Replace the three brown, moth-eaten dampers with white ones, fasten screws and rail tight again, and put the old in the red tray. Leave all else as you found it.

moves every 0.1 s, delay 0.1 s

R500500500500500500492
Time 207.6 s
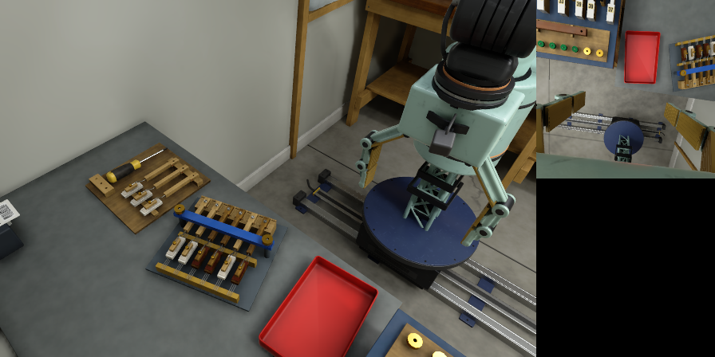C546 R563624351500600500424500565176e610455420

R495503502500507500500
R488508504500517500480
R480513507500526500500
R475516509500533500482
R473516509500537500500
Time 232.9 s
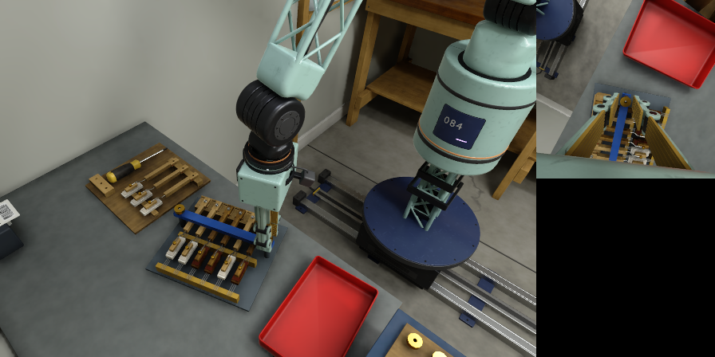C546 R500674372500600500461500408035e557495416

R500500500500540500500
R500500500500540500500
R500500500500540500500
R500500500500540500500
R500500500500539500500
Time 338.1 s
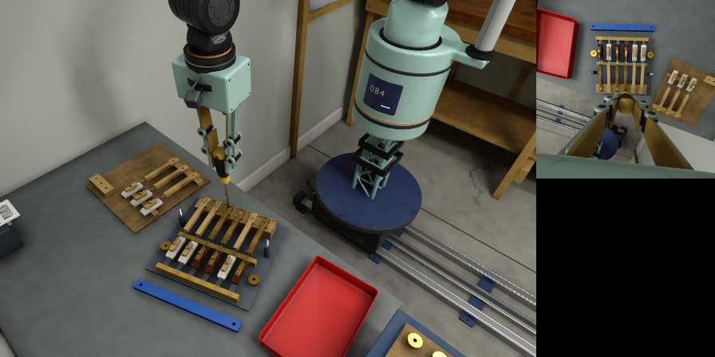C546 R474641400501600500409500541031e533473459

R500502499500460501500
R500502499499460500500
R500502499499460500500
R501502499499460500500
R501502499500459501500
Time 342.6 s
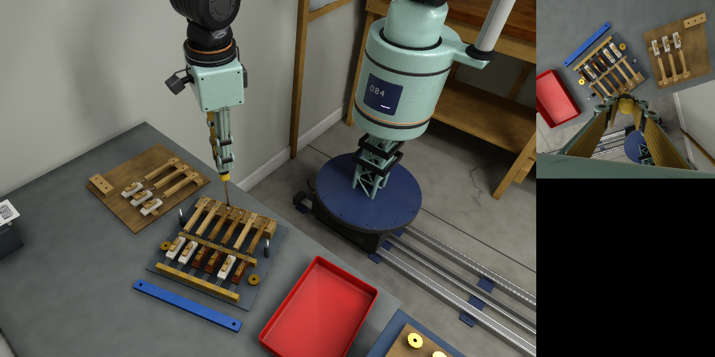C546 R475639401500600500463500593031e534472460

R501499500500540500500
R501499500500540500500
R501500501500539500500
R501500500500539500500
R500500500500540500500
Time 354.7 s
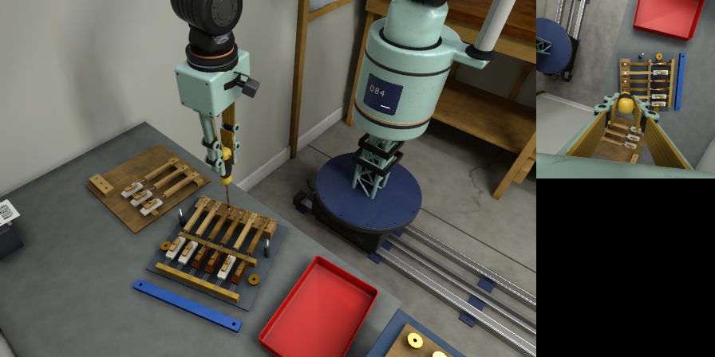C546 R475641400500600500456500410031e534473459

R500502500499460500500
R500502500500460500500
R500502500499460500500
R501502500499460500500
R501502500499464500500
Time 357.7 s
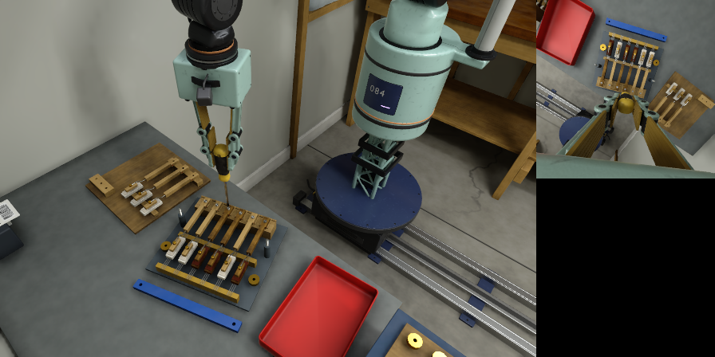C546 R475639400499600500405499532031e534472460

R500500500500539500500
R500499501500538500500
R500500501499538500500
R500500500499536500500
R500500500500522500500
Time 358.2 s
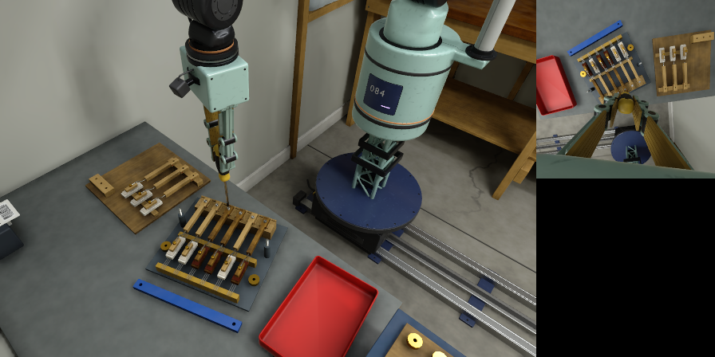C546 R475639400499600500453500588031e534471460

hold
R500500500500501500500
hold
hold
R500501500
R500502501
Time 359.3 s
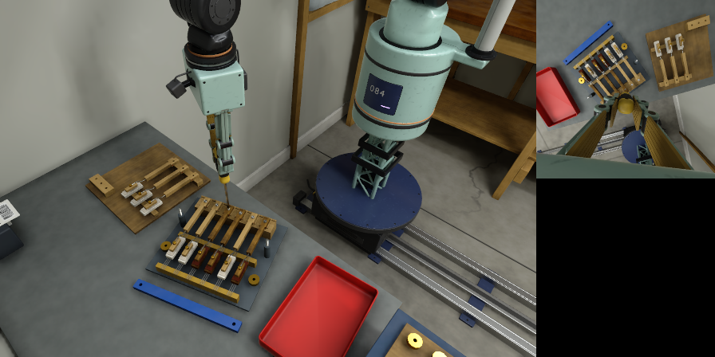C546 R475641400500600500454500589031e533473460

R500502499500460500500
R500502499501459501500
R500502499500460501500
R500502500500460500500
R500502500500460500500
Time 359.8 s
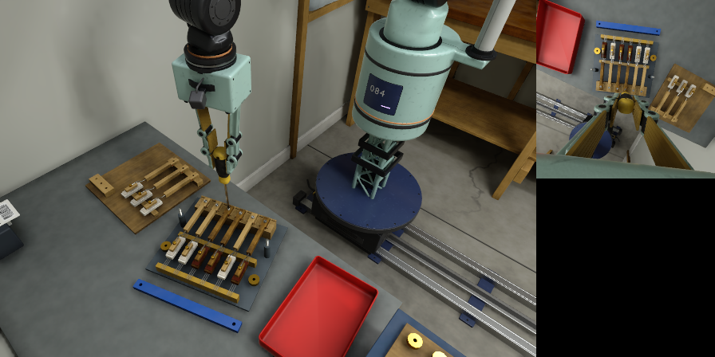C546 R475641400500600500405500532031e533473459

R501501499500459501500
R501501499500459501500
R501501499500460500500
R500501500500460500500
R501501500499460500500
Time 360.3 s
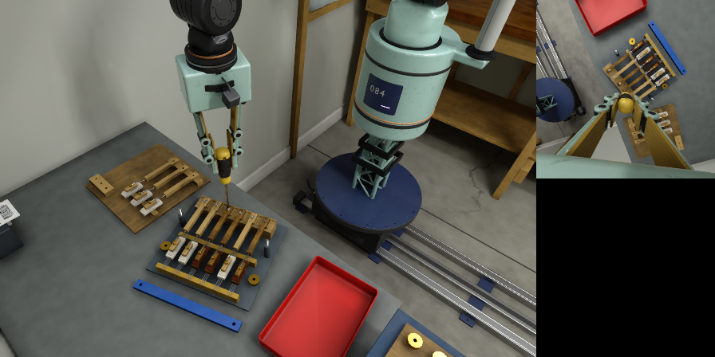C546 R475641400500600500410500456031e533473459

R501501500500460500500
R500501499500460500500
R501501500500460500500
R501501500499460500500
R501501500499460500500
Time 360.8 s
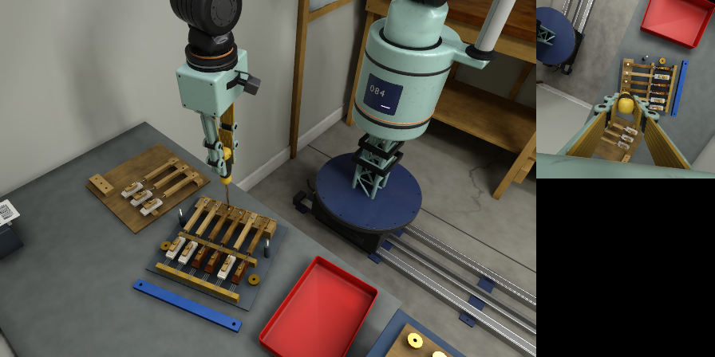C546 R475641400500600501467501406031e534473459

R500501500500460500500
R500501500499460500500
R501501500499460500500
R500501500499468500500
R500501500499484500500
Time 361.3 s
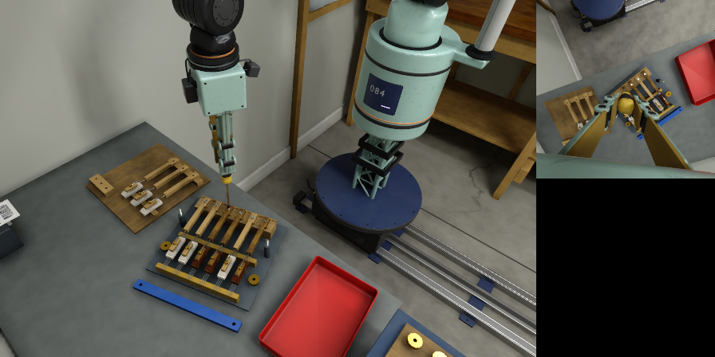C546 R476641400500600500543500410031e534472459

hold
hold
hold
R500498499500510500500
R500495499499520500500
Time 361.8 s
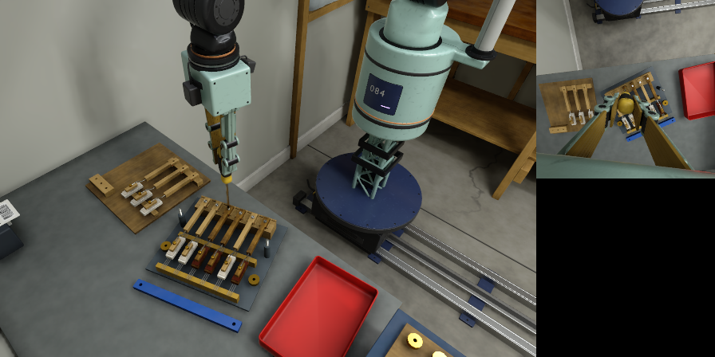C546 R476641400500600500556500417031e534472459

R500494500499528500500
R500495501499535500500
R501497500500537499500
R501497499501537499500
R501497499501537500500
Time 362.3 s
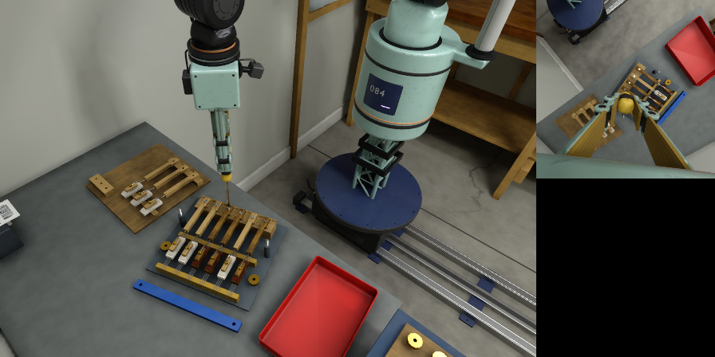C546 R476639400500600499503499400031e535471460

R501497499500537500500
R501497500500537501500
R501498500500537500500
R502498499500537500500
R501498499500537500500
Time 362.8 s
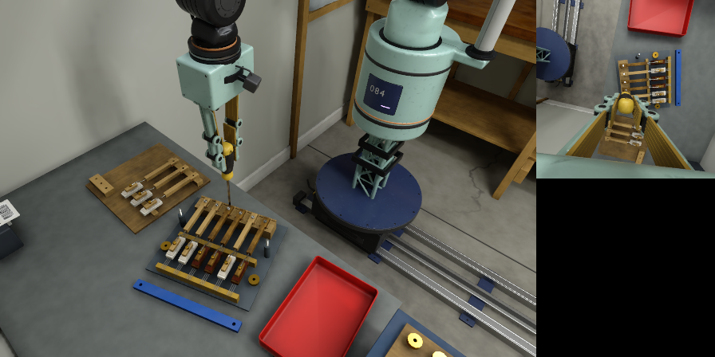C546 R477637400500600500436500423031e536470460

R502498499500537500500
R502499499500538500500
R503499499500538500500
R503499499500537500500
R503498499500537500500
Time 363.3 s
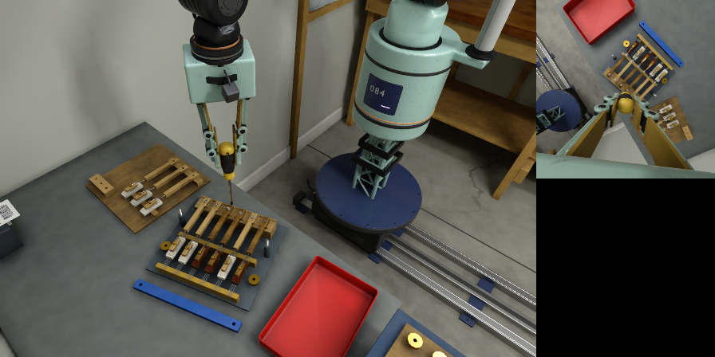C546 R478637399500600500401500486031e537470460

R503499499500537500500
R503499499500537499500
R503499499500538499500
R503499499500538500500
R503500499500537500500
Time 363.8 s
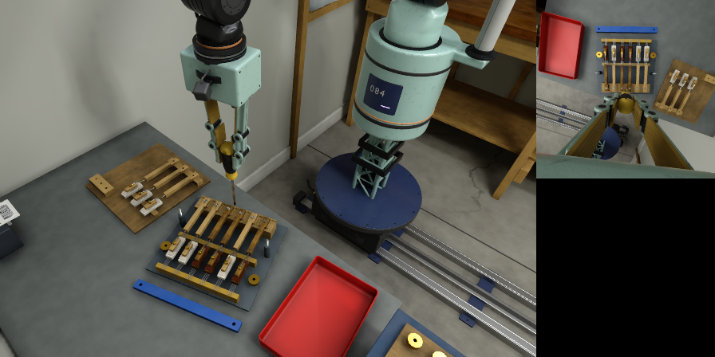C546 R479636399500600500416500555031e537469460

R503499499500537500500
R503499499500537500500
R504499499500537500500
R503500499500538500500
R503500499500537500500
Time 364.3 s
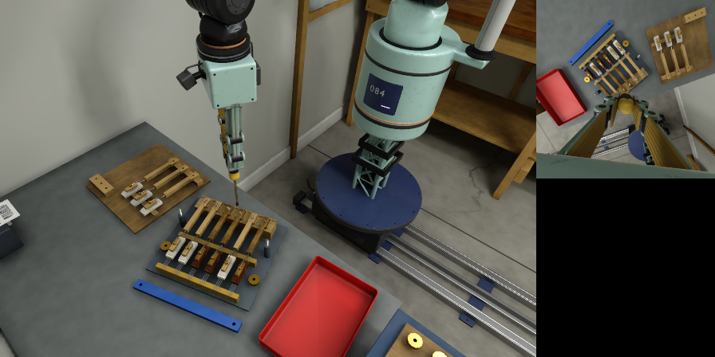C546 R481636398500600500474500597031e539469460

R502499499500537500500
R502499499500537500500
R502500499500538500500
R502501499499538500500
R502501499499537500500
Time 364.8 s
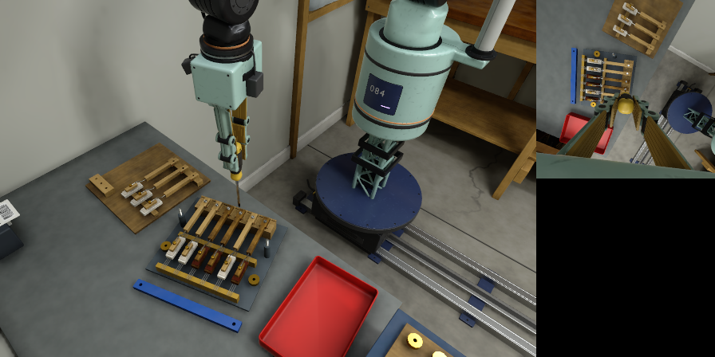C546 R482635397500600500538500592031e539469459

R502500500500537500500
R502501499500538500500
R501501499500537500500
R501502500500537500500
R501502500500537500500
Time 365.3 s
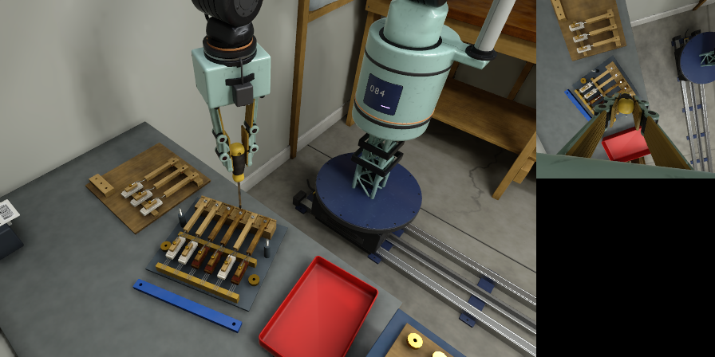C546 R483636397500600500593500537031e540469459

R501502500500538500500
R500502500500538500500
R500503500500536500500
R500504500500529500500
R500505500500520500500
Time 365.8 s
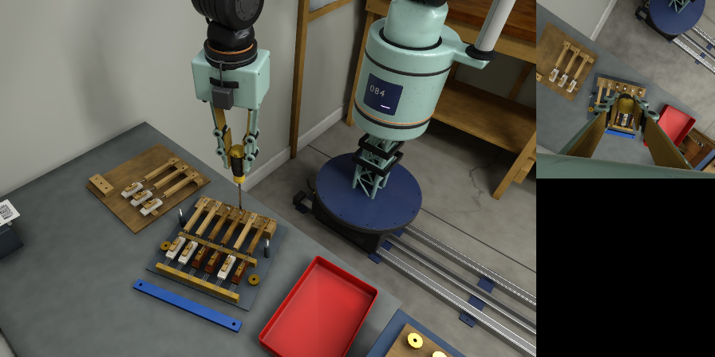C546 R484638397500600500594500466031e539469458

R500503500500510500500
hold
hold
R500499500499500500500
R500500500
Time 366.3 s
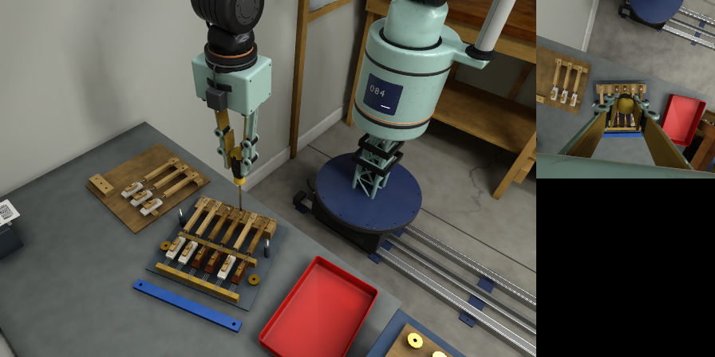C546 R484639397500600500586500449031e539470458

R500500500500501500500
hold
hold
R500502501
R500505501500499500500
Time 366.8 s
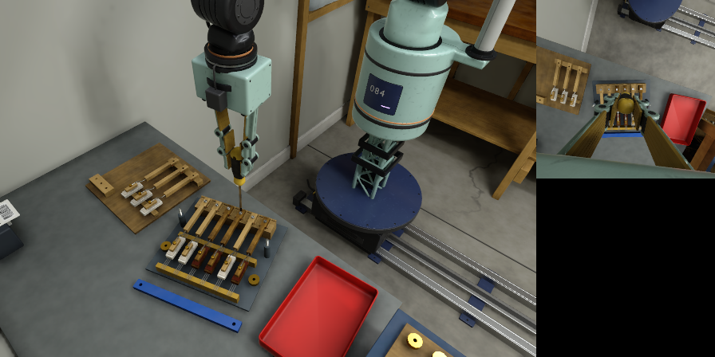C546 R484639397500600500586500448031e539470458

R499507501
R500507501500497500500
R500504500500483500500
R500504501500468500500
R500503501501461500500
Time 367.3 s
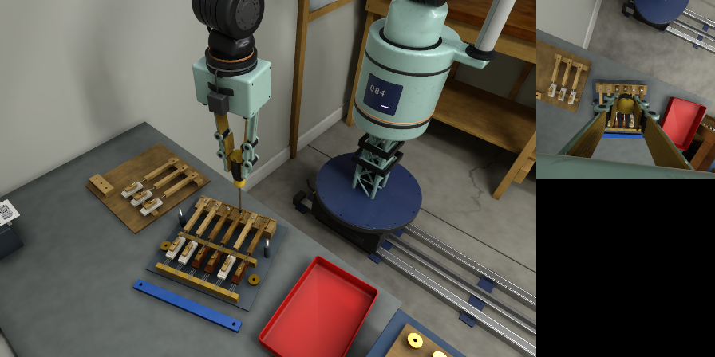C546 R483642397500600500591500459031e538471457

R500503501500459500500
R500503501500459500500
R499503500501460500500
R500503500501460500500
R500503500500459500500
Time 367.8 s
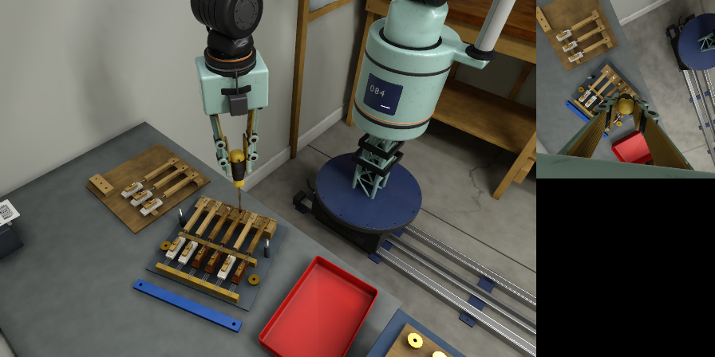C546 R483642398500600500594500534031e538471457

R500503501500459500500
R499503500500460500500
R499503500501460500500
R500503500500459501500
R500503500500459501500
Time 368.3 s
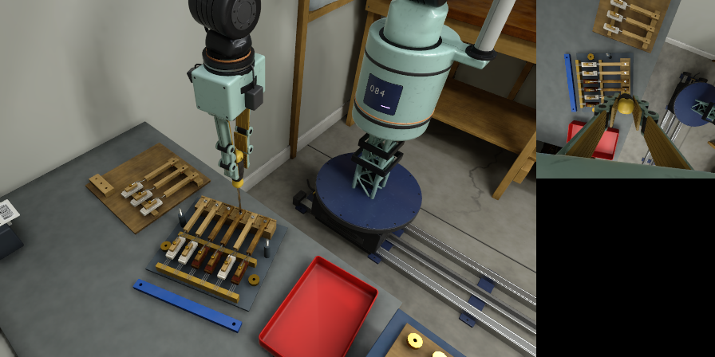C546 R483642397500600500544500590031e537471457

R500503500500460500500
R499503499501460500500
R500503500500459501500
R500503500500459501500
R500503499500459500500
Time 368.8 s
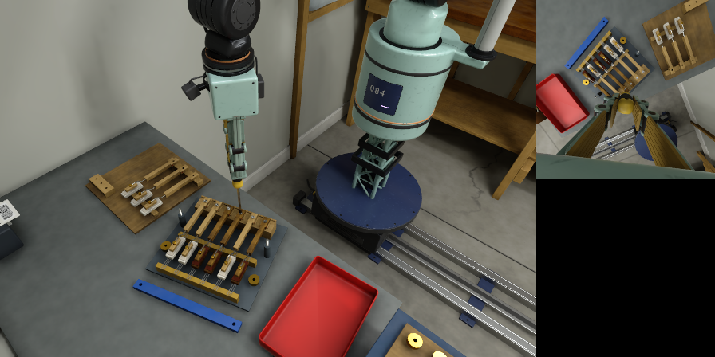C546 R483642397500600500468500595031e537471457

R500503499501459500500
R500503499500459501500
R501503500500460501500
R500503499500460500500
R500503499500459500500
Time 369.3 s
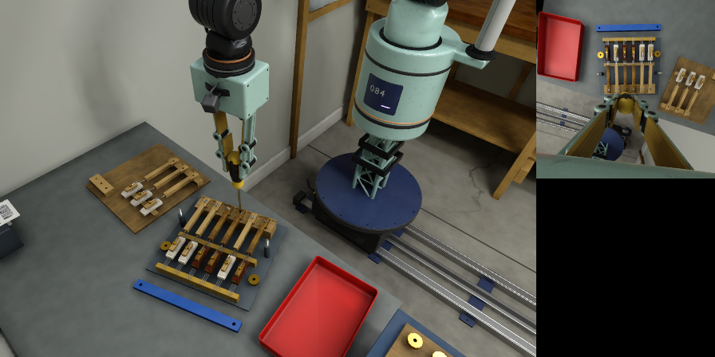C546 R483641397500600500411500545031e537471457

R500503500500459500500
R501503500500460501500
R501503500500460501500
R500503499500459500500
R500503499500460500500
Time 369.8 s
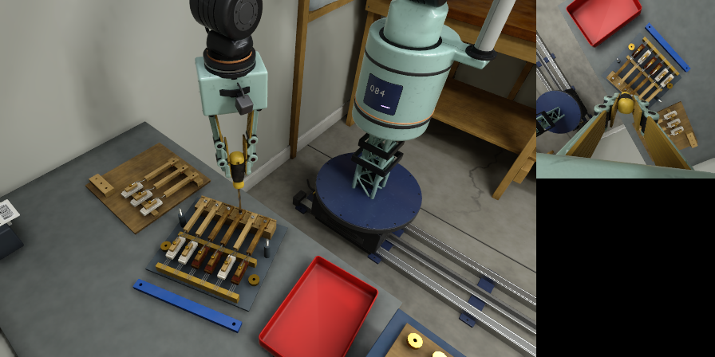C546 R483641397500600500405500469031e538471457

R500503500500460500500
R501503500499459501500
R501503500500459500500
R501503500500459500500
R500503500500460500500
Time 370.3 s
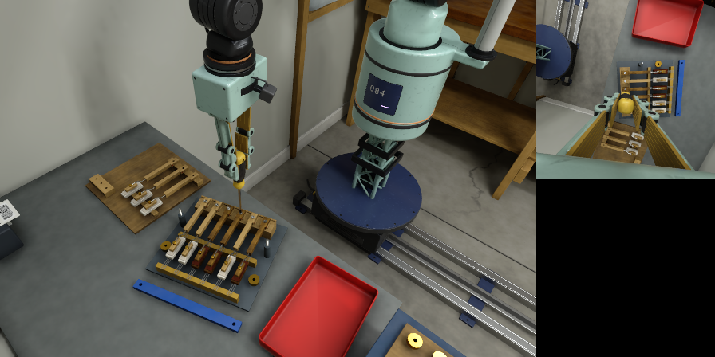C546 R483641397500600500447500415031e538471457

R500503500500459500500
R500503500500459500500
R501503500500460500500
R501503501499460500500
R500503501500464500500
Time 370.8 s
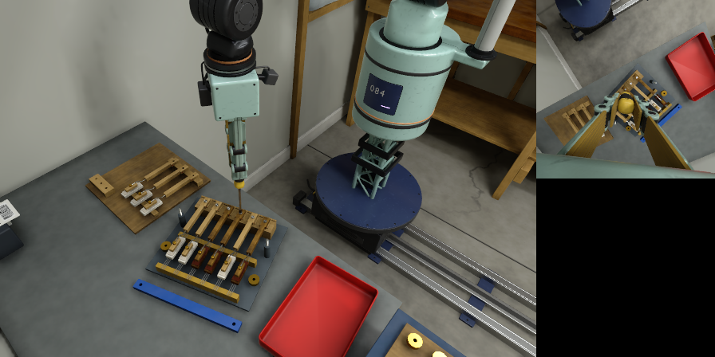C546 R483641397500600500529500404031e538471457

R500503500500480500500
R500503500500494500500
hold
R500503500
R500501499
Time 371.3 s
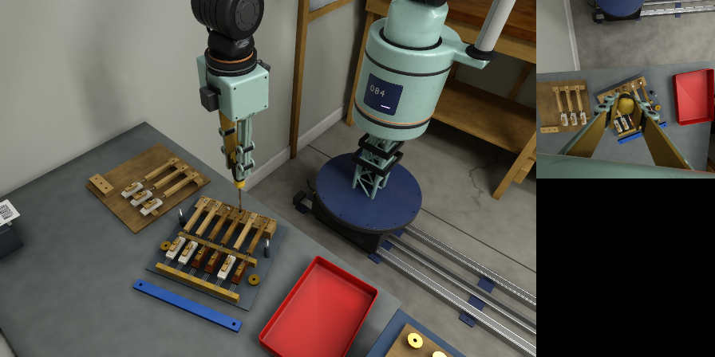C546 R483641397500600500559500420031e538471457

R500496500
R500493500500505500500
R500494500500521500500
R500498499500535500500
R500500499500539500500
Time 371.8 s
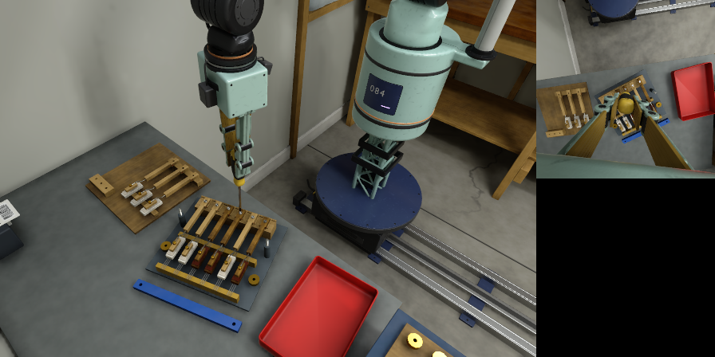C546 R483640397500600500547500412031e539470458

R499499499500539500500
R499499500500539500500
R500500500500540500500
R500500500500540500500
R499500500500540500500
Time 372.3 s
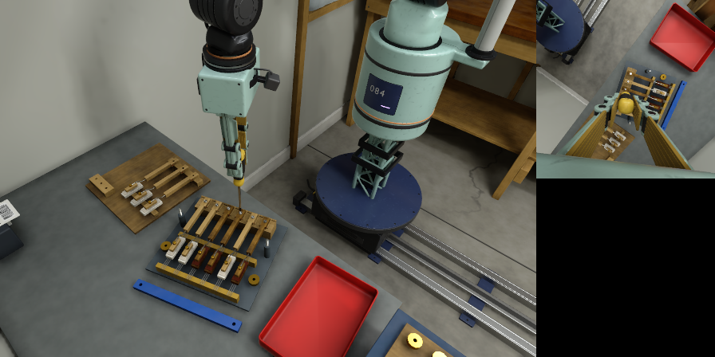C546 R483639397500600500473500404031e539470458

R499500500500539500500
R500500500500539500500
R500500500500540500500
R499499500500540500500
R499500501500539500500
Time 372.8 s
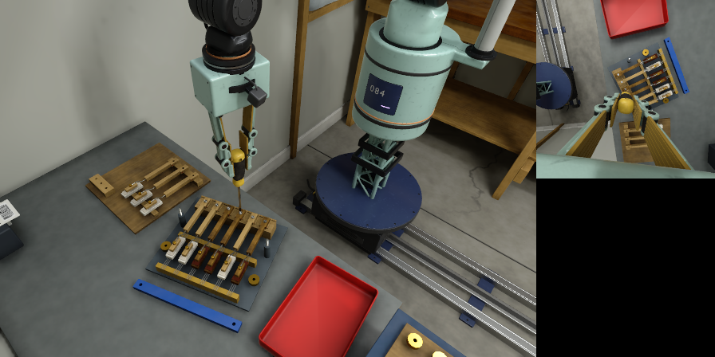C546 R483639397500600500413500450031e538471458

R500500501500539500500
R500500501500540500500
R500499500500540500500
R500500500500540500500
R500500500500540500500
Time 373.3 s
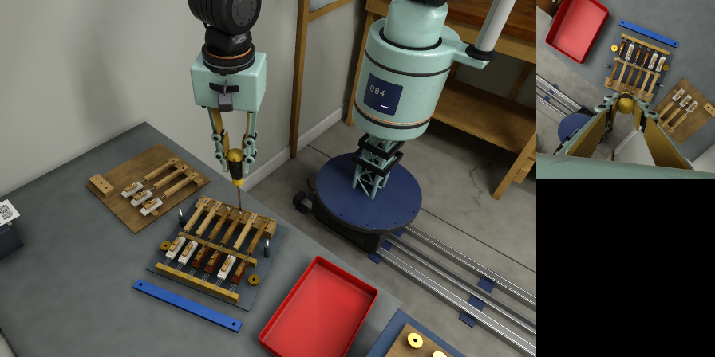C546 R483639397500600500401500517031e538470458

R500500501500539500500
R500499501500540500500
R500499501500540500500
R500500500500540500500
R500500500500540500500
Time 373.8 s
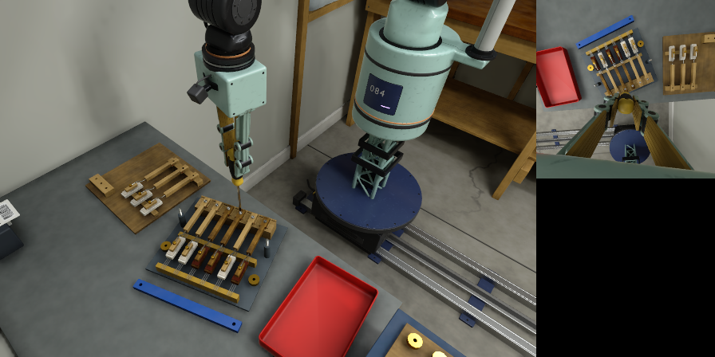C546 R483639397500600500448500585031e538470458

R500500500500540500500
R501500500500539500500
R501500500500539500500
R501500501500540500500
R500499501500540500500
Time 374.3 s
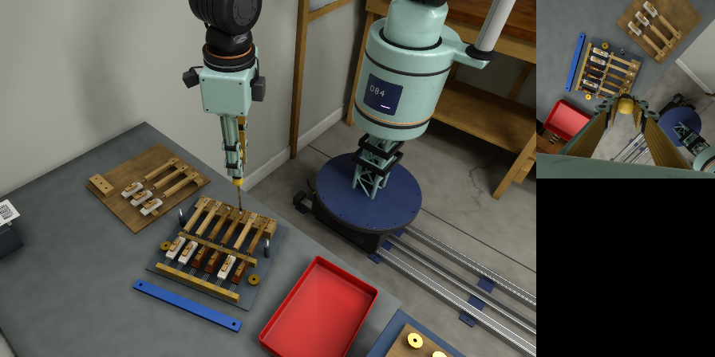C546 R483640397500600500522500597031e538470458

R500499500500539500500
R500500499500539500500
R501500500500540500500
R501500500500534500500
R500499500500518500500
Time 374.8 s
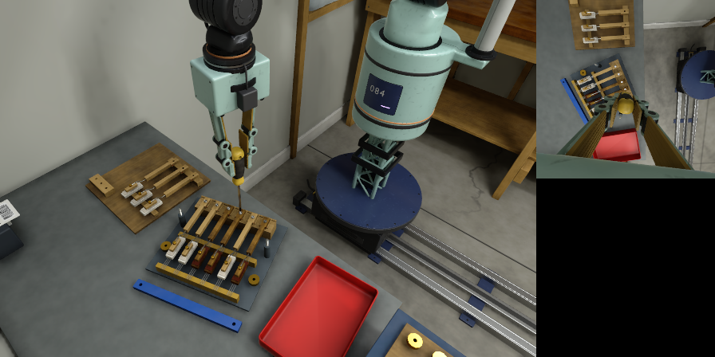C546 R483640397500600500584500554031e538470458

hold
R500500500
hold
hold
R500502500
R500504500499501501500
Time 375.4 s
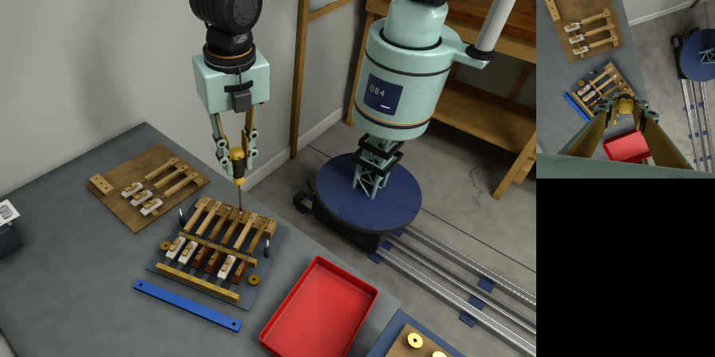C546 R483640397500600500592500540031e538470458

R500506500
R501505500500494500500
R500503500500477500500
R500502500500465500500
R499502501500461500500
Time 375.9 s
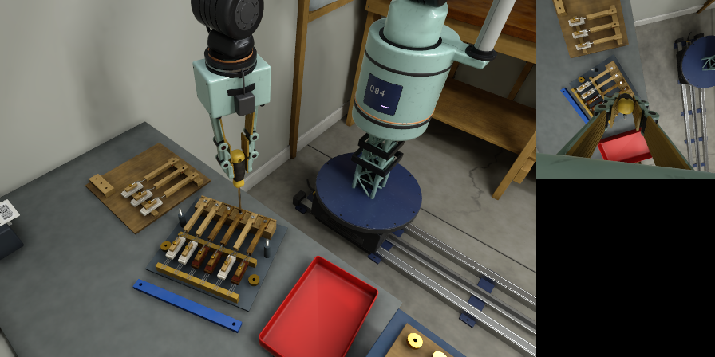C546 R483641397500600500584500554031e538471457

R499502500500460500500
R500502500500460500500
R500502500500459500500
R500502500500460500500
R500502500500460500500
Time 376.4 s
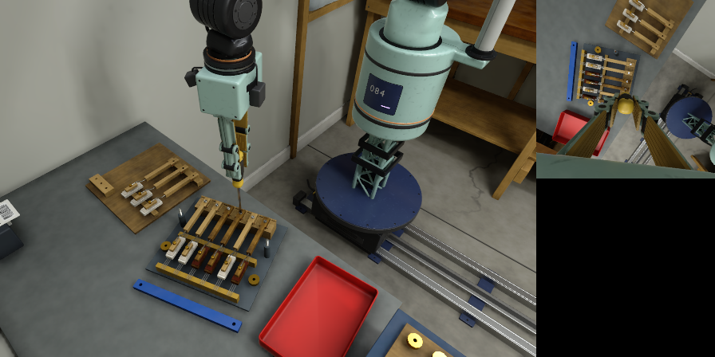C546 R483641397500600500524500597031e538471457

R500502500500460500500
R500502499500459500500
R500502499500460500500
R500502499500460500500
R500502500500460500500
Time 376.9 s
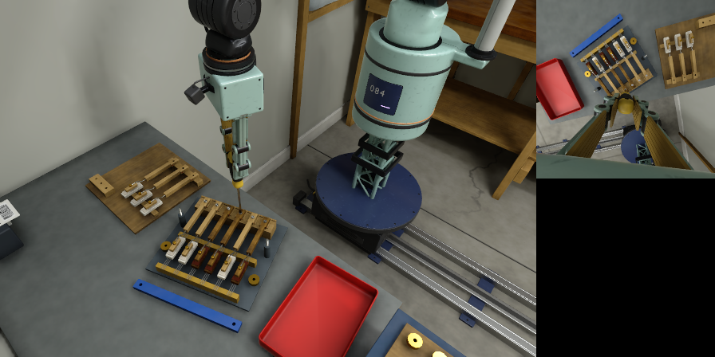C546 R483641397500600500449500586031e537471457

R500502500500460500500
R500502500500460500500
R500502499500460500500
R500502499500460500500
R500502499500459500500
